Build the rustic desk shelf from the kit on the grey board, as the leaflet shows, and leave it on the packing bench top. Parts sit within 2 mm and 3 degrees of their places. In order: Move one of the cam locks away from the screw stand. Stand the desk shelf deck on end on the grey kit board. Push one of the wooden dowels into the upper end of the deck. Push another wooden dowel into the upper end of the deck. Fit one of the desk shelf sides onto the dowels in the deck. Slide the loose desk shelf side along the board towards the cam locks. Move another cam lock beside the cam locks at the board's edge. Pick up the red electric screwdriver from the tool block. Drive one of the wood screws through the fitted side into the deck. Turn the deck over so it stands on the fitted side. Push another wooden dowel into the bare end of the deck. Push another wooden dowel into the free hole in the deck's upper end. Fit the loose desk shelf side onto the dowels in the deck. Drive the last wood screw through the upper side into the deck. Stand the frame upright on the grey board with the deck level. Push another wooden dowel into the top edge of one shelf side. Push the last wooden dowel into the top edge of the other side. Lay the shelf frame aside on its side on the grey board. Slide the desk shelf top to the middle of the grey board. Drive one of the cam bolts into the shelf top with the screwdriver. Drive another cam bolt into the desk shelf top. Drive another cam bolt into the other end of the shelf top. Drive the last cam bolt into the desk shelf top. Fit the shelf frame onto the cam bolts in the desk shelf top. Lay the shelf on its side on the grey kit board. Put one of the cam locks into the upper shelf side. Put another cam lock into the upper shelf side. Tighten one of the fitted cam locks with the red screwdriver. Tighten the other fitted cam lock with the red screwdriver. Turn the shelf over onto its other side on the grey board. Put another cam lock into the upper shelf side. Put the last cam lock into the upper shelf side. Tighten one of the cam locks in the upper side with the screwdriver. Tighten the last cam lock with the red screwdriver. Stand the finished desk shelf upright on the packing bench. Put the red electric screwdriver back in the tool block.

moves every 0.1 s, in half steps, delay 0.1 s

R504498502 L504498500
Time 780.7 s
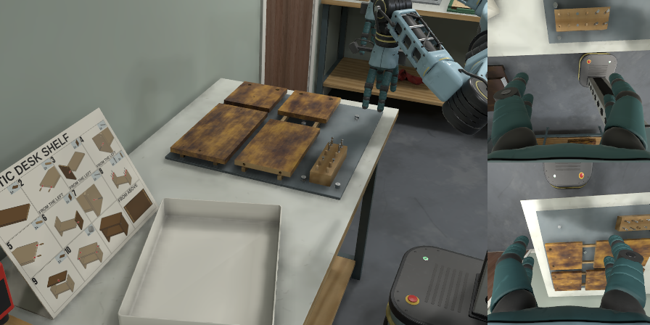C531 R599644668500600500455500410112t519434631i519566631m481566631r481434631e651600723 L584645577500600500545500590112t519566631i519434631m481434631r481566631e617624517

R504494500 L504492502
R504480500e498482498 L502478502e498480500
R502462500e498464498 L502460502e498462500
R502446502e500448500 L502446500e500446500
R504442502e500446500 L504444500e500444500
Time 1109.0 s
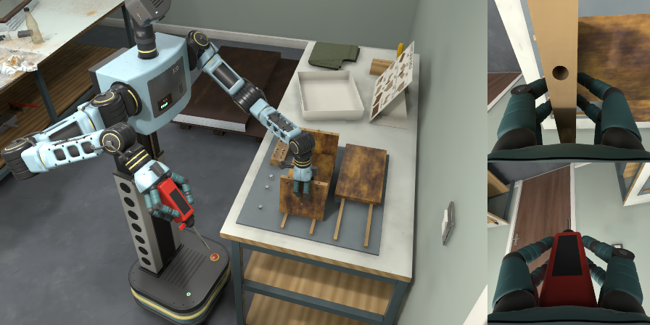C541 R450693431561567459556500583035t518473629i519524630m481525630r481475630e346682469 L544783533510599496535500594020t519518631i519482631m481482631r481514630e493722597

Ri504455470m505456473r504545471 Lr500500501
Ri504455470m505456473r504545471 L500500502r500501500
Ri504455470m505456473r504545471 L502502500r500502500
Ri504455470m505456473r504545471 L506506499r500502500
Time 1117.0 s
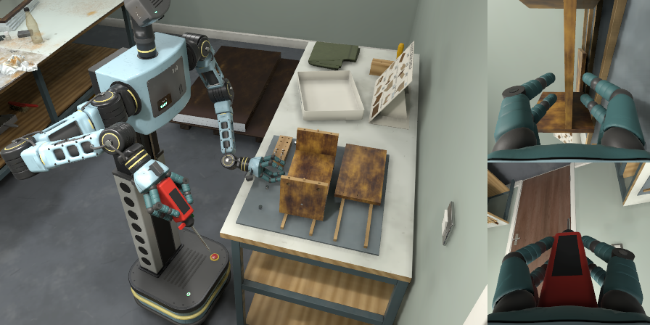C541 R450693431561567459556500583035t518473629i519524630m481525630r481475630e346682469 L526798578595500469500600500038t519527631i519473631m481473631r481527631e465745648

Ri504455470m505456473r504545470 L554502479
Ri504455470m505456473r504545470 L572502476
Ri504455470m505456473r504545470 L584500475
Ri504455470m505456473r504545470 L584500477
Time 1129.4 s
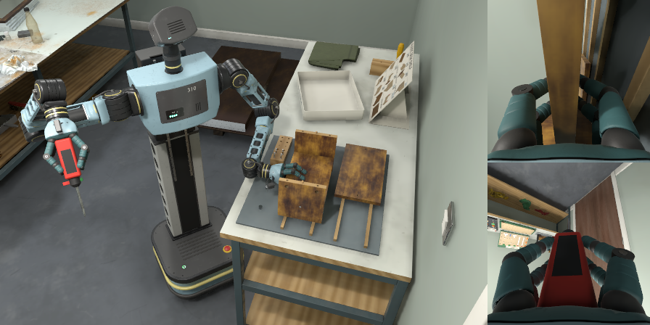C541 R372693471527568431593500536035t518473629i519524630m481525630r481475630e318711544 L547799568595500470500600501009t519509630i519484630m481485630r481509630e515773654

Ri504455470m505456474r504545470e505508492
Ri504455470m505456474r504545470
Ri504455470m505456474r504545470
Ri504455470m505456474r504545470 Lt499469480r499456455
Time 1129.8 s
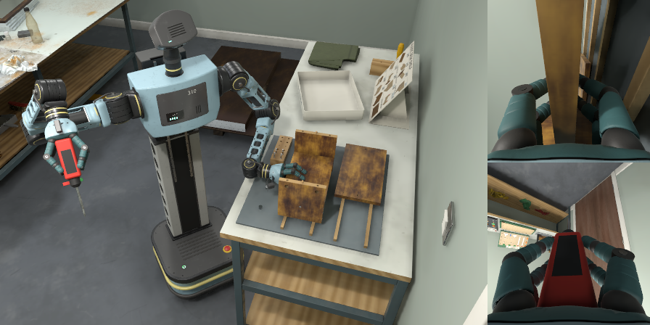C541 R372693471527567431593500536035t518473629i519524630m481525630r481475630e318712543 L547799568595500470500600501009t519509630i519484630m481485630r481509630e516774654

Ri504455470m505456474r504545470
Ri504455470m505456474r504545470
Ri504455470m505456474r504545470
Ri504455470m505456474r504545470 L500492504
Ri504455470m505456474r504545470 L500480504
Ri504455470m505456474r504545470 L500460504
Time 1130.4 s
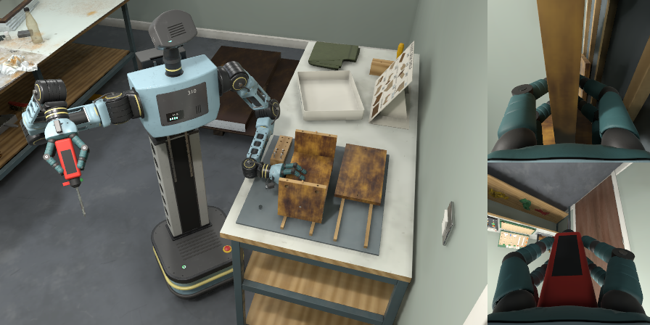C541 R372693471526567431593500536035t518473629i519524630m481525630r481475630e318712543 L547799568595501470500600501009t519510630i519485630m481485630r481510630e516774654

Ri504455470m505456474r504545470 L500436502
Ri504455470m505456474r504545470 L504418496504500496500
Ri504455470m505456474r504545470 L513406485515500493500
Ri504455470m505456474r504545470 L527410468527500488500
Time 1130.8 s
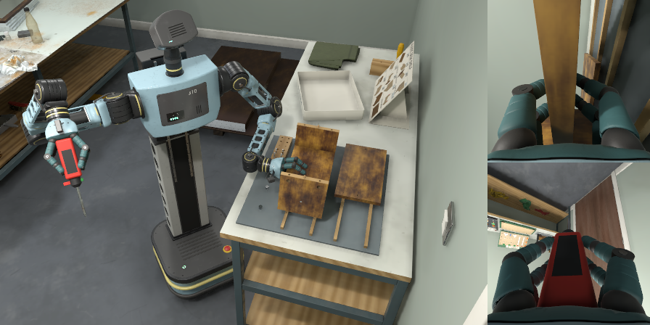C541 R372693471526567431593500536035t518473629i519524630m481525630r481475630e318712543 L548787567595501470500600504009t518510630i519485630m481485630r481510630e519772655

Ri504455470m505456474r504545470 L540420451542500483500
Ri504455470m505456474r504545470 L549434440552500480500e535492447
Ri504455470m505456474r504545470 L556440435558500481500e535490441
Ri504455470m505456474r504545470 L556444433560502479500e535488439
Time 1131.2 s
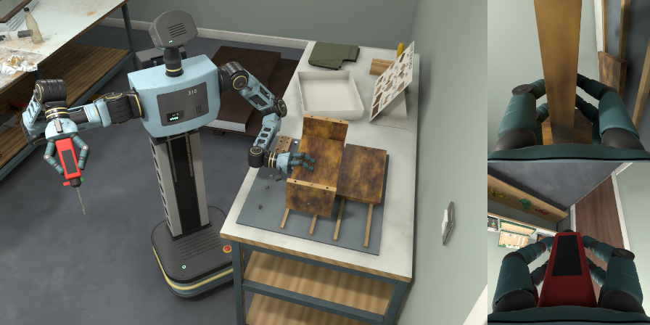C541 R373693471526567431593500536035t518473629i519524630m481525630r481475630e318712543 L556776557595501470509595531009t519510630i519485630m481485630r481510630e524771648

Ri504455470m505456474r504545470 L556446433560502479500e531486438
Ri504455470m505456474r504545470 L556450431560502479500e528484436
Ri504455470m505456474r504545470 L558456431562502479500e526482434
Ri504455470m505456474r504545470 L558462429562502479500e522480434
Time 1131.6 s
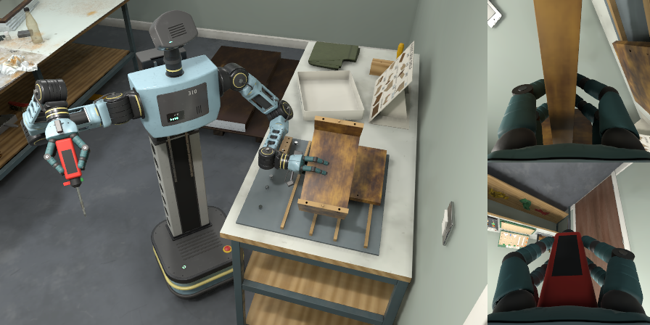C541 R373693471526567431593500536035t518473629i519524630m481525630r481475630e318712543 L566768545595501470519576563009t519510630i519485630m481485630r481509630e529768637

Ri504455470m505456474r504545470 L558470429562502479500e520480433
Ri504455470m505456474r504545470 L558474429562502479500e516478433
Ri504455470m505456474r504545470 L556482431562502479500e512478433
Ri504455470m505456474r504545470 L556486431562502479500e508476430
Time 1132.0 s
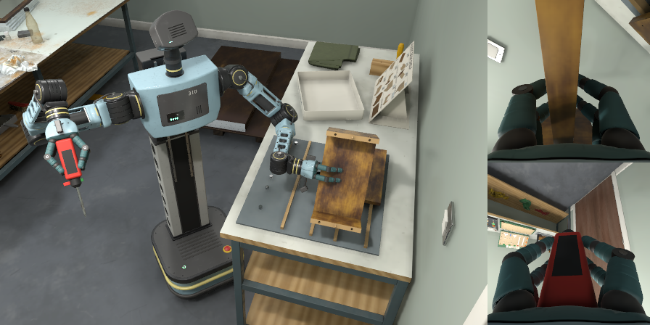C541 R373693471526567431593500536035t518473629i519524630m481525630r481475630e318712543 L576765532595502470526545586009t519510630i519485630m481485630r481509630e532765626

Ri504455470m505456474r504545470 L556490431562502479500e504474430
Ri504455470m505456474r504545470 L554498434558502481500e500476432
Ri504455470m505456474r504545470 L545510444550504482500e495480437
Ri504455470m505456474r504545470 L534522459537502487500e492488451
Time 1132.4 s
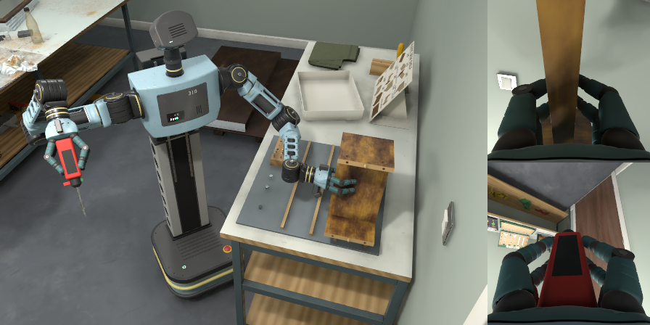C541 R373693471526567431593500536035t518473629i519524630m481525630r481475630e318712543 L586765520595502470530509595009t519510630i519485630m481485630r481509630e532761614

Ri504455470m505456474r504545470 L516528477521502492500e491496469
Ri504455470m505456474r504545470 L504524494
Ri504455470m505456474r504545470 L498512502
Ri504455470m505456474r504545470
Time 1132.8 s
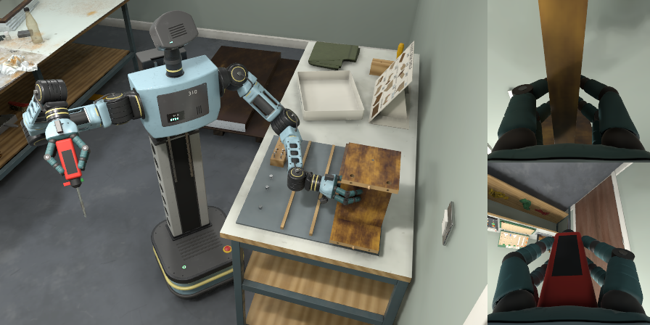C541 R373693471526567431593500536035t518473629i519524630m481525630r481475630e318712543 L588770517595502469531498595009t519510630i519485630m481485630r481509630e531761611

Ri504455470m505456474r504545470
Ri504455470m505456474r504545470 L498494504t501469480i499546462m499546460r499456455
Ri504455470m505456474r504545470
Ri504455470m505456474r504545470
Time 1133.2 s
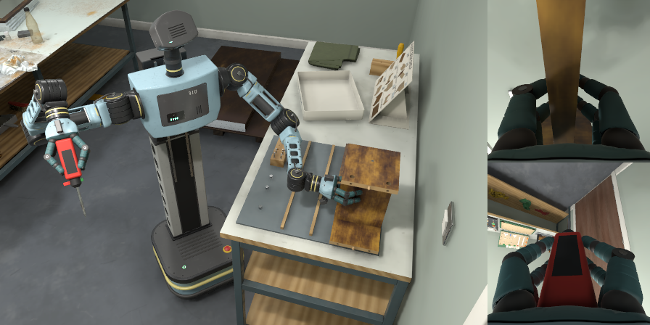C541 R373693471526567431593500536035t518473629i519524630m481525630r481475630e318712543 L588771517595502469531499595009t519509630i519485630m481485630r481509630e531761611

Ri504455470m505456474r504545470
Ri504455470m505456474r504545470
Ri504455470m505456474r504545470 L498496504
Ri504455470m505456474r504545470 L498502504496500498500
Ri504455470m505456474r504545470 L496510504494500497500
Ri504455470m505456474r504545470 L496514504
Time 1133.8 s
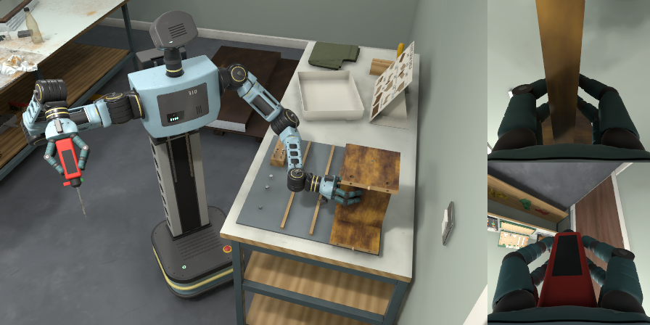C541 R373693471526567431593500536035t518473629i519524630m481525630r481475630e318712543 L588772517595502469531499595009t519509630i519485630m481485630r481509630e530761611

Ri504455470m505456474r504545470 L496514504494500497500
Ri504455470m505456474r504545470 L496510504494500497500
Ri504455470m505456474r504545470
Ri504455470m505456474r504545470
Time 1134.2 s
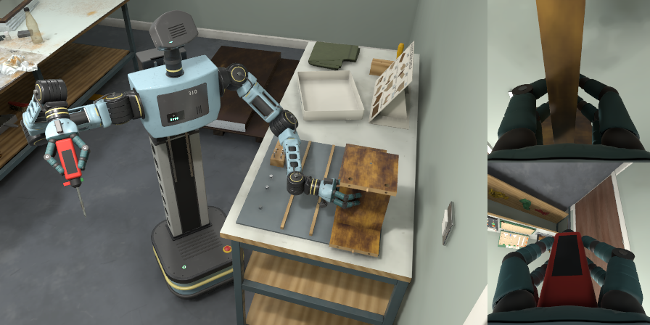C541 R373693471526567431593500536035t518473629i519524630m481525630r481475630e318712543 L588775517595500469531501595009t519510630i519485630m481485630r481509630e529762610

Ri504455470m505456474r504545470 L498498504
Ri504455470m505456474r504545470
Ri504455470m505456474r504545470
Ri504455470m505456474r504545470 L500494504500500500500
Ri504455470m505456474r504545470
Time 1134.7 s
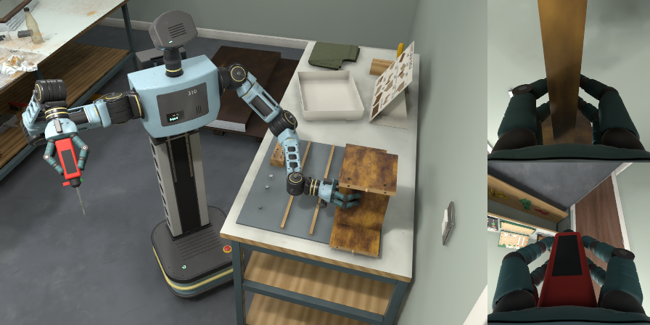C541 R372693471526567431593500536035t518473629i519524630m481525630r481475630e318712543 L588775517595500469531501595009t519510630i519485630m481485630r481509630e529762610

Ri504455470m505456474r504545470
Ri504455470m505456474r504545470 L500494504
Ri504455470m505456474r504545470
Ri504455470m505456474r504545470 L500500504t500483492i499528486m499528485r499472482
Ri504455470m505456474r504545470 L500502504t499500500i500499500m500501500r500501500
Ri504455470m505456474r504545470 L498502502t500502500i500498500m500498500r500502500
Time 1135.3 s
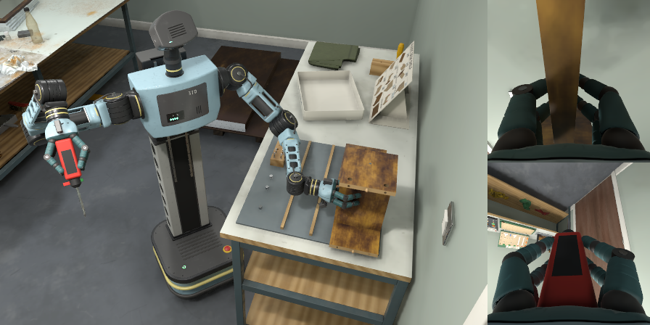C541 R372693471526567431593500536035t518473629i519524630m481525630r481475630e318712543 L588775517595500469531501595010t519510631i519484631m481484630r481510630e529762610

Ri504455470m505456474r504545470 Lt500504500i500496500m500497500r500504500
Ri504455470m505456474r504545470 L500502500t500512500i500491500m500490500r500512500
Ri504455470m505456474r504545470 L500500498500498500500t500527499i500478500m500477500r500527499
Ri504455470m505456474r504545470 L500498498502498500500t500533500i500469500m500468500r500533500
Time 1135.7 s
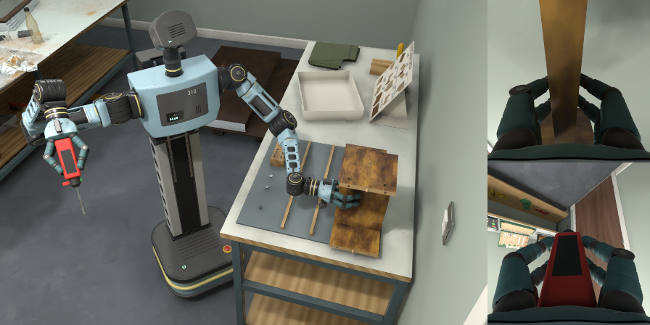C541 R372693471527567431593500536035t518473629i519524630m481525630r481475630e318712543 L587775517595500469531501595026t519520631i519477631m481477631r481518631e529762609

Ri504455470m505456474r504545470 Lt500535500i500463500m500463500r500537500
Ri504455470m505456474r504545470 L485498507502498500500t500526500i500471499m500472499r500532500
Ri504455470m505456474r504545470 L461498515t500518500i500482499m500483499
Ri504455470m505456474r504545470 L428498526
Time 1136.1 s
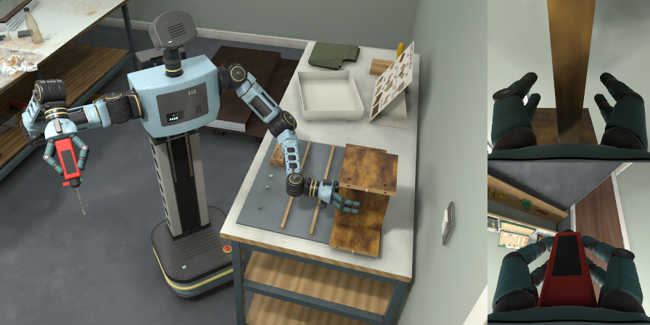C541 R372693471527567431593500536035t518473629i519524630m481525630r481475630e318712543 L586775517595500470530500595105t519560631i519439632m481439632r481560632e528762609

Ri504455470m505456474r504545470 L399498535
Ri504455470m505456474r504545470 L399500554
Ri504455470m505456474r504545470 L423502582
Ri504455470m505456474r504545470 L465506607
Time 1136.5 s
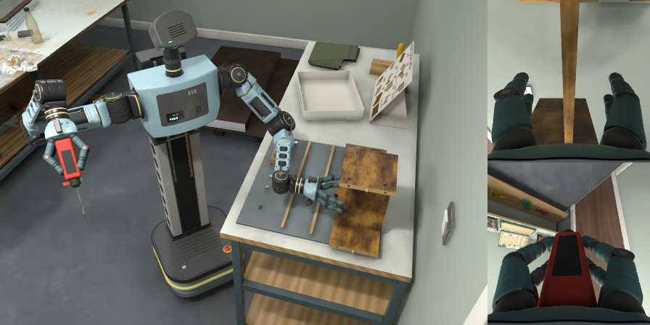C541 R372693471527567431593500536035t518473629i519524630m481525630r481475630e318712543 L571775523595501470530500595112t519566632i519434631m481434631r481566631e528766617

Ri504455470m505456474r504545470 L501508627e537482608
Ri504455470m505456474r504545470 L525508631
Ri504455470m505456474r504545470 L531508627
Ri504455470m505456474r504545470 L529506611
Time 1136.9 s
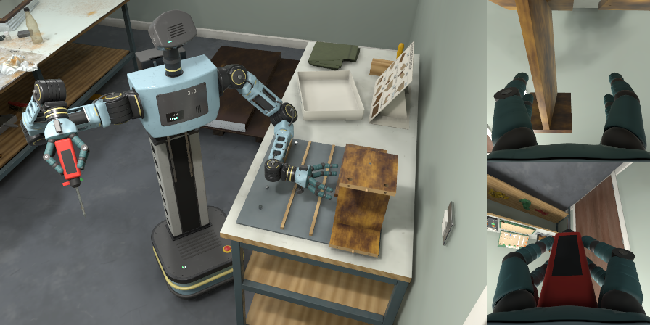C541 R372693471527567431593500536035t518473629i519524630m481525630r481475630e318712543 L570776543595501470530500595112t519566632i519434631m481434631r481566631e534762636

Ri504455470m505456474r504545470 L524504590
Ri504455470m505456474r504545470 L517502564
Ri504455470m505456474r504545470 L511500537
Ri504455470m505456474r504545470 L505500516
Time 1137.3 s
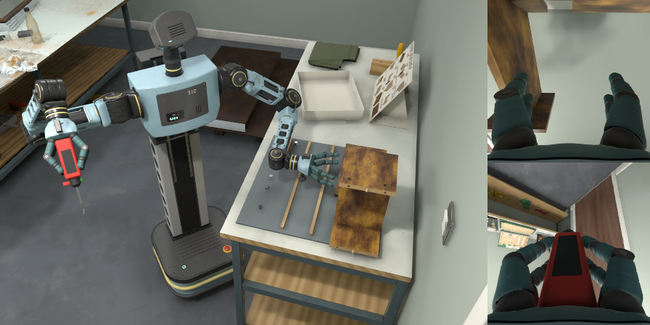C541 R372693471527567431593500536035t518473629i519524630m481525630r481475630e318712543 L574777557595500470530500595112t519566632i519434631m481434631r481566631e537756646

Ri504455470m505456474r504545470
Ri504455470m505456474r504545470
Ri504455470m505456474r504545470
Ri504455470m505456474r504545470 L504500502502500500500
Ri504455470m505456474r504545470 L526504504510494505500
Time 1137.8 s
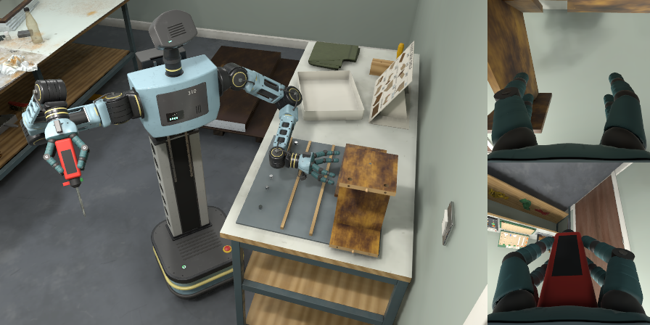C541 R372693471527567431593500536035t518473629i519524630m481525630r481475630e318712543 L574777558596500471529500596112t519566632i519434631m481434631r481566631e537756646

Ri504455470m505456474r504545470 L565512510523486512500e501502494
Ri504455470m505456474r504545470 L611522522536476523500e499506492
Ri504455470m505456474r504545470 L651532539547472538500e497508492
Ri504455470m505456474r504545470 L673540561549472556500e497506492
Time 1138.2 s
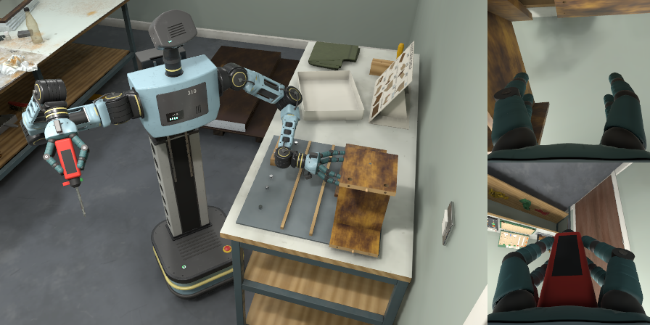C541 R372693471527567431593500536035t518473629i519524630m481525630r481475630e318712543 L586780560597511480521488597112t519566632i519434631m481434631r481566631e537756645

Ri504455470m505456474r504545470 L678546579542480572500e497506492
Ri504455470m505456474r504545470 L663550590523492580500e497508494
Ri504455470m505456474r504545470 L637546590501502580500e496508496
Ri504455470m505456474r504545470 L609538582482510571500e496508498
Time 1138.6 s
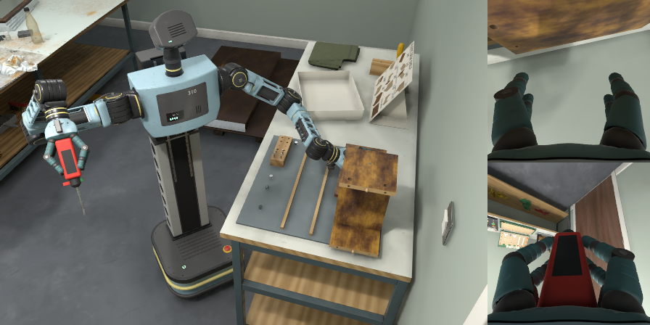C541 R372693471527567431593500536035t518473629i519524630m481525630r481475630e318712543 L615789572586551497519473594112t519566632i519434631m481434631r481566631e537757644

Ri504455470m505456474r504545470 L582526569471512554500e496506498
Ri504455470m505456474r504545470 L560516553469512535500e496506500
Ri504455470m505456474r504545470 L537506535476508520500e496504500
Ri504455470m505456474r504545470 L518502520485504509500
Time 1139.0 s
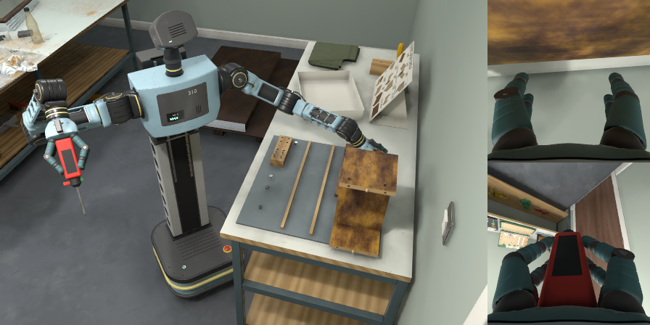C541 R372693471527567431593500536035t518473629i519524630m481525630r481475630e318712543 L629794583565574482531495595112t519566632i519434631m481434631r481566631e536758644

Ri504455470m505456474r504545470
Ri504455470m505456474r504545470
Ri504455470m505456474r504545470
Ri504455470m505456474r504545470
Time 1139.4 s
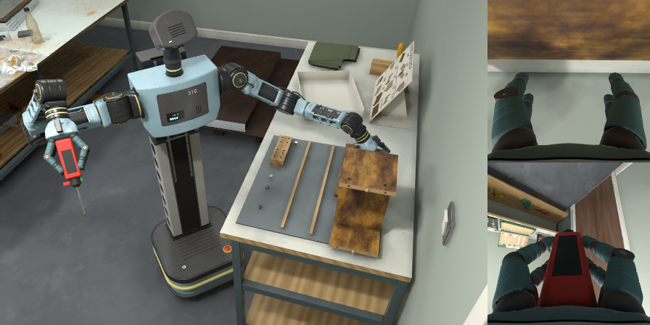C541 R372693471526567431593500536035t518473629i519524630m481525630r481475630e318712543 L630794584563574479532500595112t519566632i519434631m481434631r481566631e536758644

Ri504455470m505456474r504545470
Ri504455470m505456474r504545470
Ri504455470m505456474r504545470 L498498502
Ri504455470m505456474r504545470
Ri504455470m505456474r504545470
Ri504455470m505456474r504545470 L498498502
Ri504455470m505456474r504545470
Ri504455470m505456474r504545470
Ri504455470m505456474r504545470
Ri504455470m505456474r504545470 L504502500
Ri504455470m505456474r504545470 L516510495
Ri504455470m505456474r504545470 L533520491
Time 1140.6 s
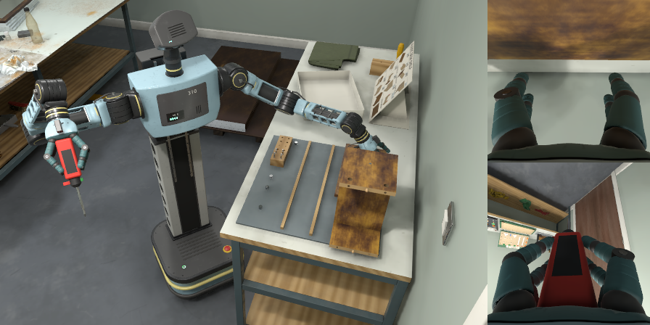C541 R372693471526567431593500536035t518473629i519524630m481525630r481475630e318712543 L630794584563574479532500595112t519566632i519434631m481434631r481566631e536758643

Ri504455470m505456474r504545470 L549532486
Ri504455470m505456474r504545470 L554542485
Ri504455470m505456474r504545470 L545554488
Ri504455470m505456474r504545470 L527554492
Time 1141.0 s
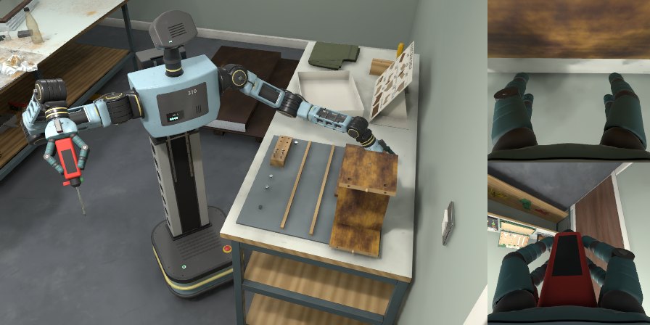C541 R372693471526567431593500536035t518473629i519524630m481525630r481475630e318712543 L639800581563575479532500595112t519566632i519434631m481434631r481566631e539756632

Ri504455470m505456474r504545470 L504544500
Ri504455470m505456474r504545470 L487526507500498500500
Ri504455470m505456474r504545470 L479512512500494500500
Ri504455470m505456474r504545470 L473504514500486500500
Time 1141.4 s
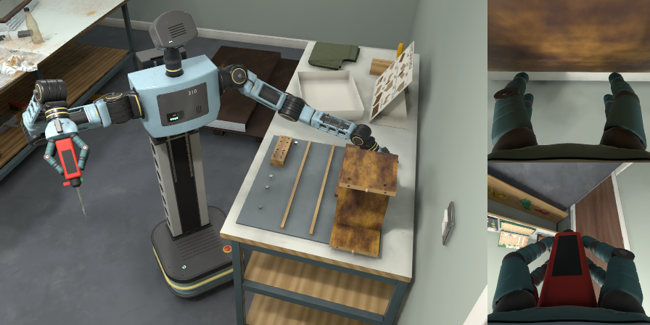C541 R372693471526567431593500536035t518473629i519524630m481525630r481475630e318712543 L640807581563574479531500595112t519566632i519434631m481434631r481566631e538757631

Ri504455470m505456474r504545470 L462502519500478500500t500500499
Ri504455470m505456474r504545470 L446500521500476500500
Ri504455470m505456474r504545470 L428500518500480500500
Ri504455470m505456474r504545470 L415500511500486500500
